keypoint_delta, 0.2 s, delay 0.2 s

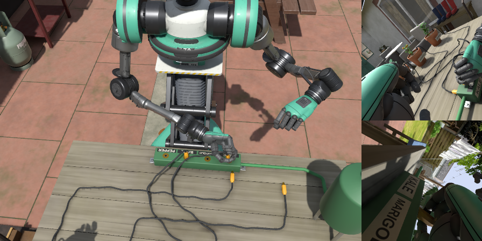R 144 966 581, 33 22 -92, 94 0 33, 0, tips 17 42 108, 19 51 109, 6 46 60, -10 43 56, -22 42 51. L 309 839 635, -33 91 -25, 74 41 53, 18, tips 17 -24 106, 17 -70 108, 6 -43 74, -10 -40 66, -21 -39 60. Base. Camera 1035, -3 78 63, 100 4 0

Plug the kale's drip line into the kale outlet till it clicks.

R498514504498502500506502504t506529473i508474471m500498507r500498504l501498503 L500500499503503502496499497t500500500i500500500m500499499r500499500l500500499 B500500500
